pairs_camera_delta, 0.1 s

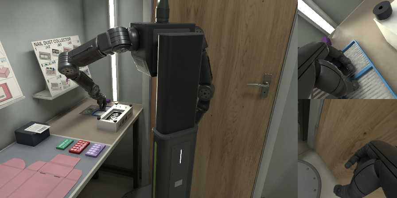R 198 361 1499, -15 98 14, -8 -15 99, 22, tips 12 15 104, 13 64 105, 5 37 62, -9 34 55, -18 33 49. L -318 65 1518, -2 93 36, -28 34 -90, 18, tips 13 -24 104, 20 -55 105, 5 -55 105, -8 -34 56, -18 -33 50. Base. Camera 1400, 2 -93 -36

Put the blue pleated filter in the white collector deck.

R: position x=+0 y=+0 z=+0 thumb thumb_x=+0 thumb_y=+0 thumb_z=+0 index index_x=+0 index_y=+0 index_z=+0 middle middle_x=+0 middle_y=-1 middle_z=+0 ring ring_x=+0 ring_y=+0 ring_z=+0 little little_x=+0 little_y=+0 little_z=-1 | L: position x=+0 y=+12 z=+5 rotation rx=+0.0 ry=-0.1 rz=+0.1 grip=+1 thumb thumb_x=+0 thumb_y=+0 thumb_z=+0 index index_x=+0 index_y=+0 index_z=+0 middle middle_x=+0 middle_y=-1 middle_z=+1 ring ring_x=+0 ring_y=+0 ring_z=+0 little little_x=+0 little_y=+1 little_z=+0
